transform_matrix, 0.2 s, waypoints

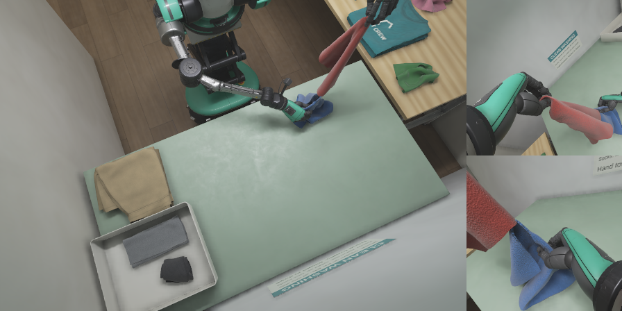R 663 215 64, -9 79 -61, 99 16 5, 0, tips 30 57 117, 16 59 126, 4 48 121, -13 51 122, -27 52 110. L 610 342 487, 27 -8 -96, -92 27 -29, 0, tips 17 -44 123, 25 -58 127, 4 -54 126, -13 -48 121, -28 -50 110. Base. Camera 1059 -291 1206, -27 9 -96, 38 92 -2
right matrix: -0.133 0.987 -0.095 0.663 0.597 0.156 0.787 0.215 0.791 0.048 -0.610 0.064; gripper: 0.000; thumb: 0.030 0.057 0.117; index: 0.016 0.059 0.126; middle: 0.004 0.048 0.121; ring: -0.013 0.051 0.122; little: -0.027 0.052 0.110
left matrix: -0.286 -0.918 0.274 0.610 -0.958 0.274 -0.082 0.342 0.001 -0.286 -0.958 0.487; gripper: 0.000; thumb: 0.017 -0.044 0.123; index: 0.025 -0.058 0.127; middle: 0.004 -0.054 0.126; ring: -0.013 -0.048 0.121; little: -0.028 -0.050 0.110
base: 0.000 0.000 0.000

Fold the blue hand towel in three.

right matrix: -0.114 0.988 -0.100 0.664 0.609 0.149 0.779 0.212 0.785 0.028 -0.619 0.054; thumb: 0.020 0.071 0.109; index: 0.020 0.037 0.117; middle: 0.005 0.047 0.120
left matrix: -0.286 -0.916 0.281 0.608 -0.958 0.273 -0.085 0.343 0.001 -0.294 -0.956 0.495; thumb: 0.019 -0.073 0.107; index: 0.020 -0.035 0.117; middle: 0.004 -0.044 0.121; ring: -0.013 -0.049 0.121; little: -0.028 -0.051 0.110
